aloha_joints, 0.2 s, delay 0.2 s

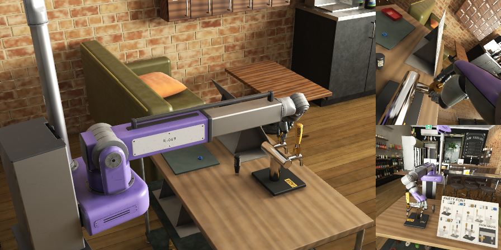R joints 8 89 273 36 -79 -78, 829 4 963, 0 0 -100, 41 91 0, 22, tips 15 29 122, 23 67 123, 5 66 122, -8 28 65, -17 31 56. Torso joints 681. Base. Camera -367 -1189 1886, 47 76 -46, 84 -54 -4
[0.139, 1.550, 0.273, 0.626, -1.383, -1.358, 0.24, 0.015, 0.029, 0.122, 0.023, 0.067, 0.123, 0.005, 0.066, 0.122, -0.008, 0.028, 0.065, -0.017, 0.031, 0.056, 0.681, 0.000, 0.000, 0.000]

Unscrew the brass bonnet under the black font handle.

[0.143, 1.551, 0.282, 0.641, -1.434, -1.418, 0.08, 0.015, 0.043, 0.117, 0.022, 0.057, 0.121, 0.005, 0.059, 0.120, -0.008, 0.028, 0.063, -0.016, 0.031, 0.057, 0.681, 0.000, 0.000, 0.000]
